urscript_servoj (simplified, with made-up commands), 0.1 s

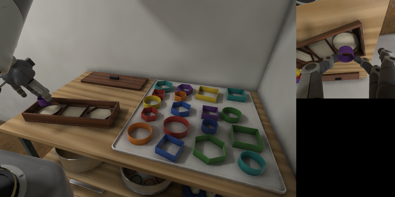R joints 5 46 63 116 -96 70 8, 497 315 97, 35 -8 -93, 28 96 2, 47, tips 0 -36 176, 30 102 173, 0 34 178, -30 102 173. Torso joints 749. Base. Camera 15 -272 458, 82 21 -53, 24 -97 -2
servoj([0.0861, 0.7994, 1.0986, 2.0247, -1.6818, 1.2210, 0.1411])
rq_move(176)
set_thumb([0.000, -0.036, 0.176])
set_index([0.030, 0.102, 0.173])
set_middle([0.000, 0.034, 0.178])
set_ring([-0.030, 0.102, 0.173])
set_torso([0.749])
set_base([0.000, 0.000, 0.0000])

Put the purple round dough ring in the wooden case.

servoj([0.0787, 0.8080, 1.0922, 2.0250, -1.6921, 1.2128, 0.1544])
rq_move(201)
set_thumb([0.000, -0.032, 0.175])
set_middle([0.000, 0.028, 0.176])
set_base([0.000, 0.000, -0.0001])
